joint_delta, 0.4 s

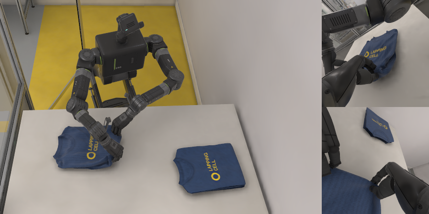R joints 83 28 -37 56 67 -89 -34, 676 -256 870, -7 -7 -100, 66 75 -9, 3, tips 16 29 124, 22 47 125, 7 47 125, -13 47 122, -28 49 109. L joints 98 2 -82 72 94 -55 -13, 522 -186 869, 1 -9 -100, -16 98 -9, 1, tips 14 -47 124, 21 -64 125, 4 -63 125, -13 -57 122, -28 -59 109. Torso joints 166. Base. Camera 1646 -548 2465, -57 31 -76, 40 91 8

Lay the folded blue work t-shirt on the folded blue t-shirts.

R523466495464471532541497t503535485i496482491m498491495r500500500l500501500 L502515527457536457417499t505468483i499519493m500511496r500499500l500499500 B500500500
